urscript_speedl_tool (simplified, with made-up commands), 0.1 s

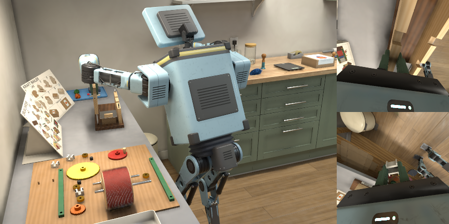R 4 640 2225, -14 99 -3, 88 11 -46, 26. L -485 624 1999, 1 100 -1, 98 0 22, 20. Base. Camera 1620, -1 36 93, 100 4 0

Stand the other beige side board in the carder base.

right: speedl(in_tool([0.000, 0.000, 0.000, 0.00, 0.00, 0.00]), a=5)
right: rq_move(255)
left: speedl(in_tool([0.002, -0.002, 0.126, 0.02, 0.05, 0.00]), a=5)
left: rq_move(255)
set_base([0.000, 0.000, 0.00])
